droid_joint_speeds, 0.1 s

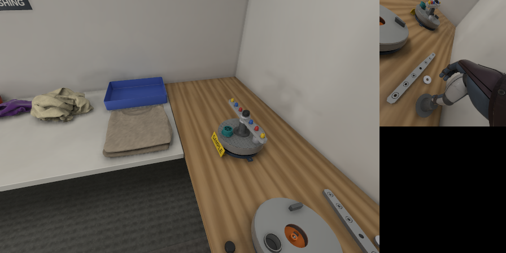R joints 105 80 -110 93 110 -52 -29, 483 -366 133, 0 1 -100, 82 57 0, 45, tips 12 10 105, 20 68 105, 5 68 105, -8 34 55, -18 33 50. Torso joints 609. Base. Camera 123 41 541, 66 41 -63, 52 -85 0

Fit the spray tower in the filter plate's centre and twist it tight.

[-0.31, -0.08, 0.02, -0.44, 0.34, 0.11, -0.56, 0.45, 0.000, 0.000, 0.000, 0.000, 0.000, 0.000, 0.000, 0.000, 0.000, 0.000, 0.000, 0.000, 0.000, 0.000, 0.000, 0.000, 0.000, 0.000, 0.00]
